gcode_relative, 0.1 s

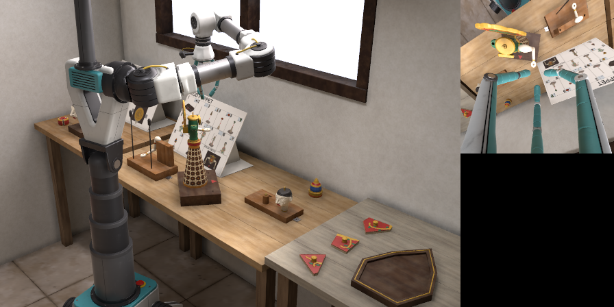R 449 -143 391, 5 2 -100, 95 30 5, 36, tips 0 -24 200, 21 12 199, -21 12 200. Base. Camera -1298 -1363 1104, 77 48 -42, 53 -85 0

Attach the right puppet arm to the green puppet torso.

G91 G1 X-1.8 Y15.5 Z-3.2 A0.3 B0.4 C-8.3 S35.6
